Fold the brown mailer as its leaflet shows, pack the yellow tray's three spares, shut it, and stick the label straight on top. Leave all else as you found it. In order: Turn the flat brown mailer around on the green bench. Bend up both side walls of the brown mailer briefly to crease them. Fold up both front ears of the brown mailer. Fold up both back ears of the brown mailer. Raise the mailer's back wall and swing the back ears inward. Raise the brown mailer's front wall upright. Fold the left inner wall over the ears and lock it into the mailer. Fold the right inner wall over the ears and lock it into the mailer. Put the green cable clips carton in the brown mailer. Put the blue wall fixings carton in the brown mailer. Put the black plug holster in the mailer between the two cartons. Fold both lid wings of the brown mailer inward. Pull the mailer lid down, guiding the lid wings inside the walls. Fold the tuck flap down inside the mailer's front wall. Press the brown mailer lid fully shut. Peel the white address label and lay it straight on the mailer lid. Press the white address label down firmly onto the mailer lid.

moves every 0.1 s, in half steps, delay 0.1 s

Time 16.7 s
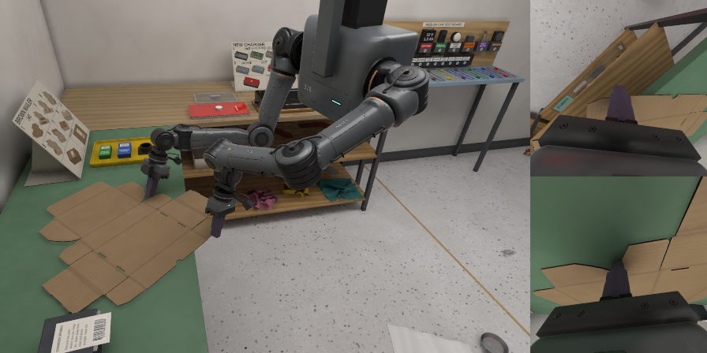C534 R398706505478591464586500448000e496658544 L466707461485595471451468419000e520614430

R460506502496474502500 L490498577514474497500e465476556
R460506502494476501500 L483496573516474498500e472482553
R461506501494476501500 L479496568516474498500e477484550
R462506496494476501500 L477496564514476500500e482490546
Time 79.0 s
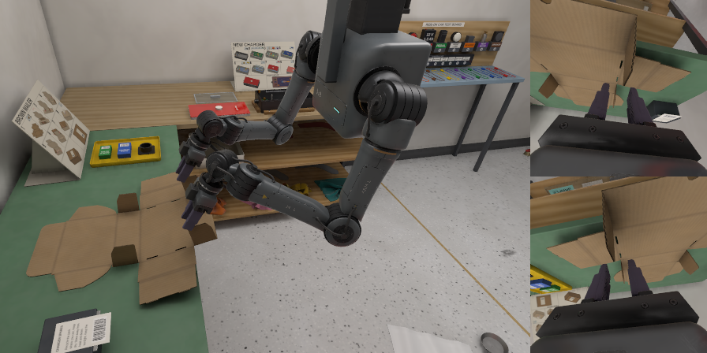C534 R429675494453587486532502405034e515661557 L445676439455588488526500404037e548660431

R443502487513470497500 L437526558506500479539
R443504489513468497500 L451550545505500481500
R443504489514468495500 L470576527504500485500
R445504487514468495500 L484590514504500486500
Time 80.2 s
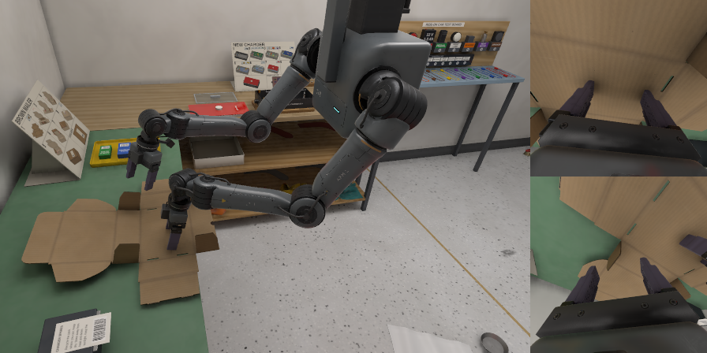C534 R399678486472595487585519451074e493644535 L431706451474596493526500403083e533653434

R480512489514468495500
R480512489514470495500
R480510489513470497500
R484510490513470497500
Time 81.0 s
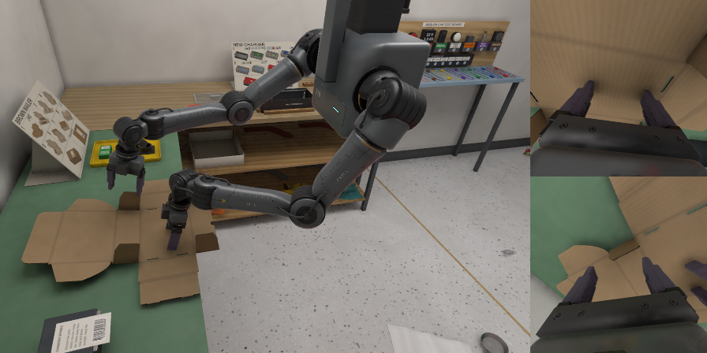C534 R389682480480598494598519495080e478625530 L431706451474596493526500403083e533653434

hold
R506504502
hold
hold
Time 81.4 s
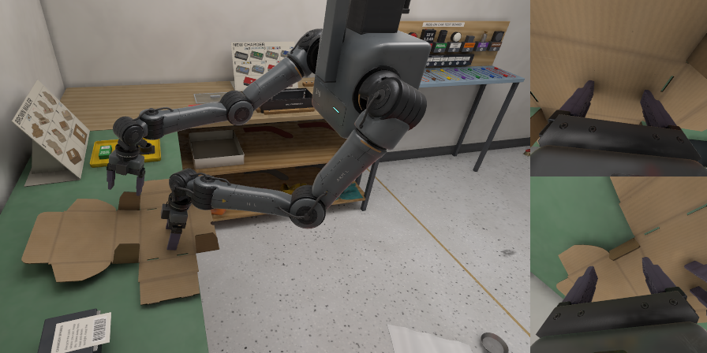C534 R390682481480598494598519495080e478626530 L431706451474596493526500403083e533653434

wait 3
R508504502
R510504503
hold
hold
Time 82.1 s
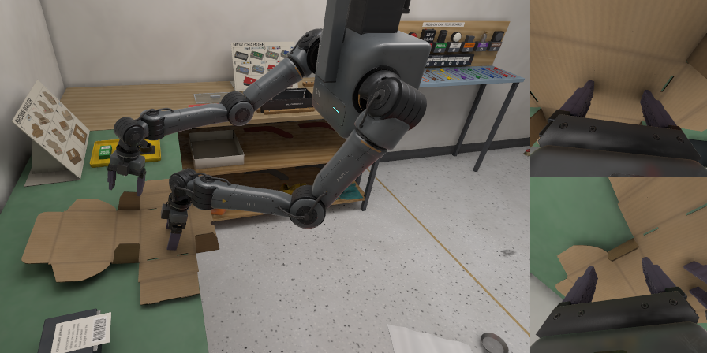C534 R390682481480598494598520495080e479627530 L431706451474596493526500403083e533653434

R504518501
R504536501
R505552503499502502500
R505560503
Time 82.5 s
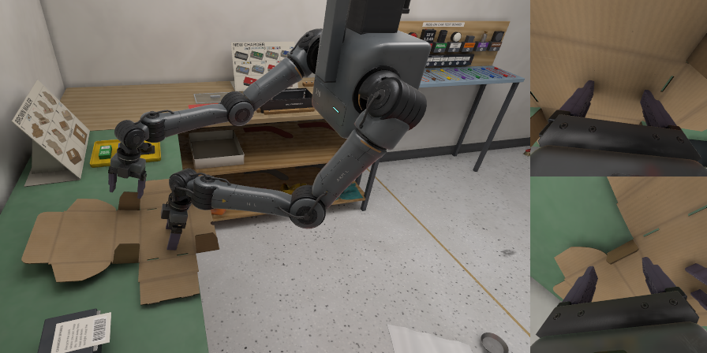C534 R390687481480598494598520494080e479627530 L431706451474596493526500403083e533653434

R512554503
R516534502501500498500
R523516506501500496500
R527500507502500494500
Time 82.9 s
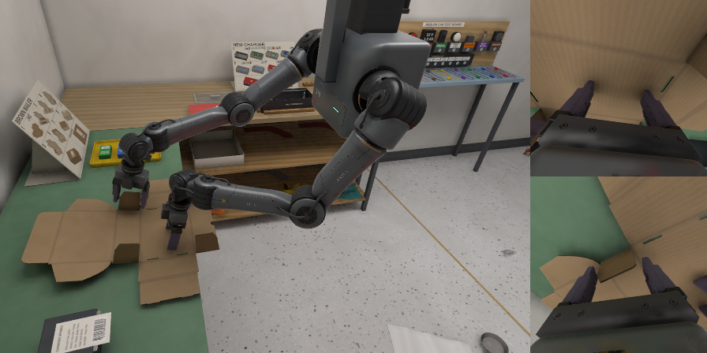C534 R392696481480598495598519494081e480628531 L431706451474596493526500403083e533654434

R532492511503500488500
R539486510504500485500
R542486511505500483500 L513526499
R544488512505500483500
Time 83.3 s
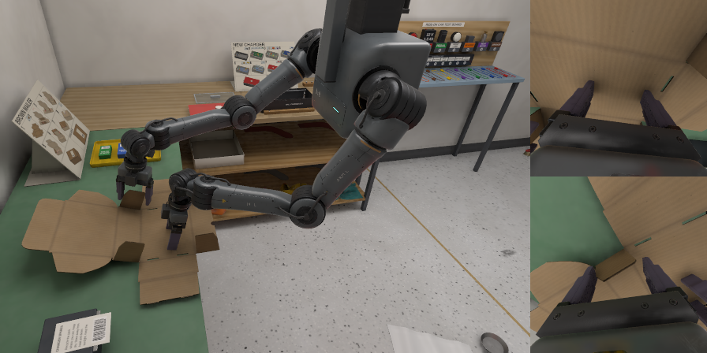C534 R396693483485599496599515494082e481631531 L431706451474596493526500403083e533654434

R546492512505500483500
R546496512505500483500
R546500512505500483500
R543502511505500483500
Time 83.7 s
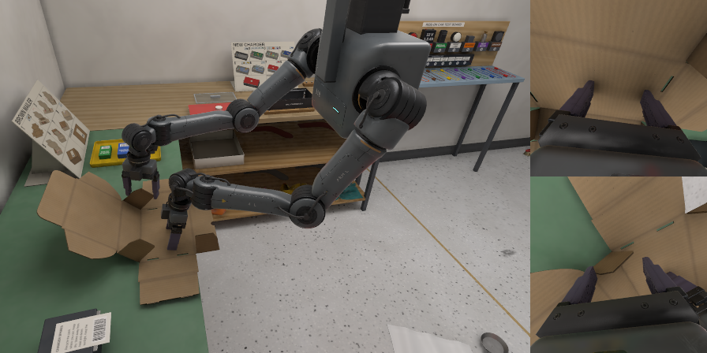C534 R404688485496600499600504495082e485634530 L431706451474596493526500403083e533654434

R531508508
hold
hold
hold
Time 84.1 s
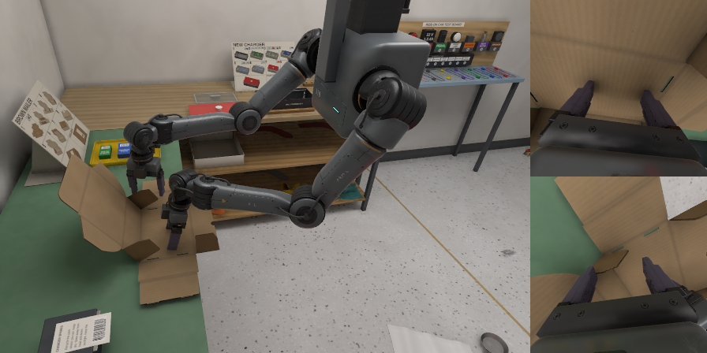C534 R407687485500600500600500495081e486635529 L431706451474596493526500403083e533653434

R523512506502502492500
R535510509503502490500
R542512513503500488500
R544514514503500488500
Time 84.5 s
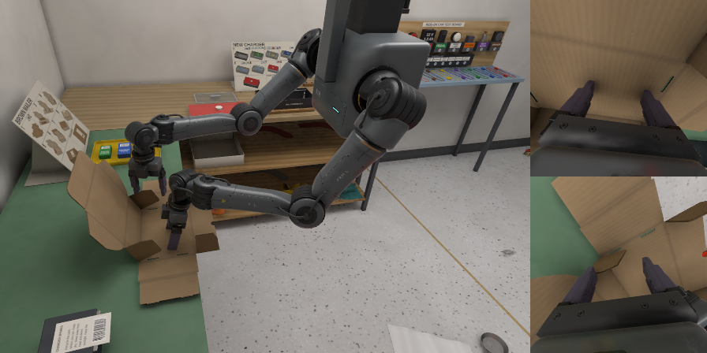C534 R409687486502600500600498494081e487636529 L431706451474596493526500403083e533654434

R543518511
R541518511502500492500
R537520510502500492500
R531522508502500492500
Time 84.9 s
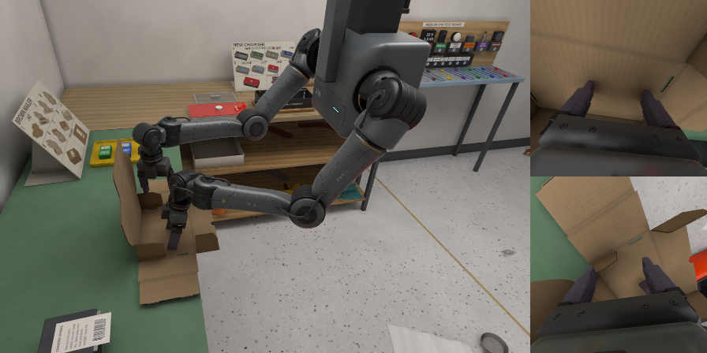C534 R417689488506600502600494494081e493642529 L431706451474596493526500403083e533654434

R528528510503500490500
R530532510
R528532510
hold
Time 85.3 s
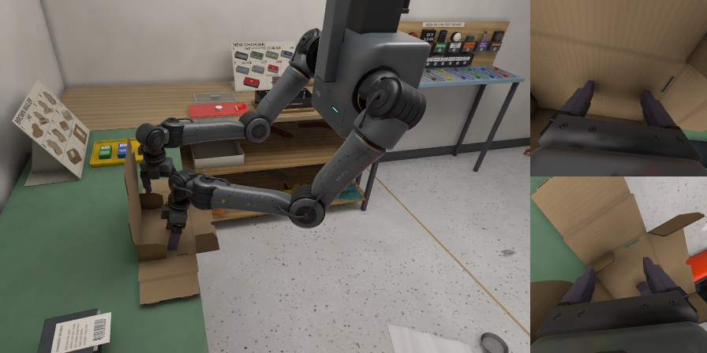C534 R418689489504600502600496495083e495643530 L431706451475597493526500403083e533654434

R528530510502502486500
hold
hold
L508512500
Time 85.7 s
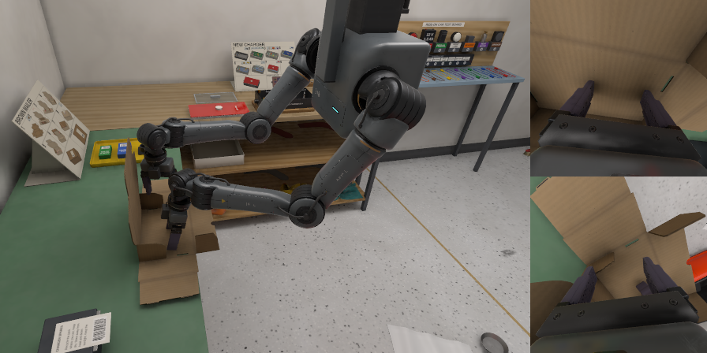C534 R418689489504600501600496494083e495644530 L431706451475597493526500403083e533654435

L508500502499500502460
L525484513498500508460
L550470528496500515460
L569474545494502523500
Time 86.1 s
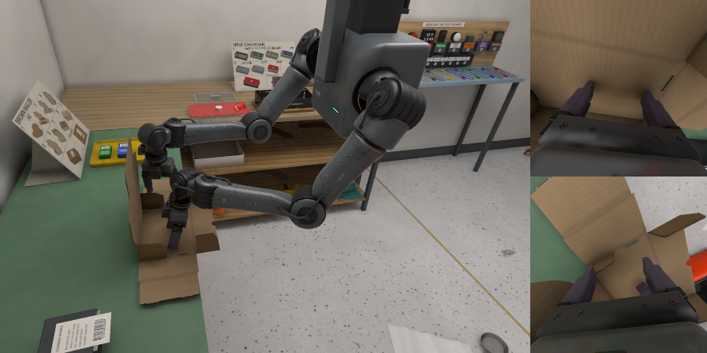C534 R419689489504600501600496494082e495644530 L434703453471595492526500403077e539657433

L574484557493504525460
L572494571495508526460
L566502580495508526460
L562506579496508524460
